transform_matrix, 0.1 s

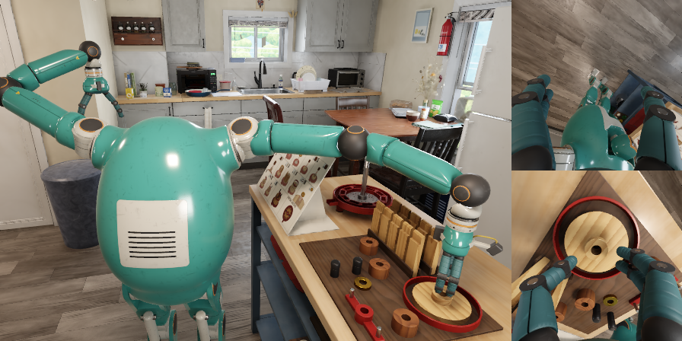R -312 -712 83, 0 0 -100, -84 55 0, 57, tips 0 -38 146, 12 36 147, -12 36 147. L 323 324 338, 0 0 -100, 64 -77 0, 126, tips 0 75 145, 12 -74 147, -12 -74 147. Base. Camera -942 -246 605, 93 -2 -36, -2 -100 1
right matrix: -0.548 -0.836 -0.001 -0.312 -0.836 0.548 0.002 -0.712 -0.001 0.002 -1.000 0.083; gripper: 0.057; thumb: 0.000 -0.038 0.146; index: 0.012 0.036 0.147; middle: -0.012 0.036 0.147
left matrix: 0.769 0.639 0.000 0.323 0.639 -0.769 -0.004 0.324 -0.002 0.004 -1.000 0.338; gripper: 0.126; thumb: 0.000 0.075 0.145; index: 0.012 -0.074 0.147; middle: -0.012 -0.074 0.147
base: 0.000 0.000 0.000

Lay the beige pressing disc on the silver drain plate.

right matrix: -0.549 -0.836 -0.001 -0.312 -0.836 0.549 0.002 -0.713 -0.001 0.002 -1.000 0.078
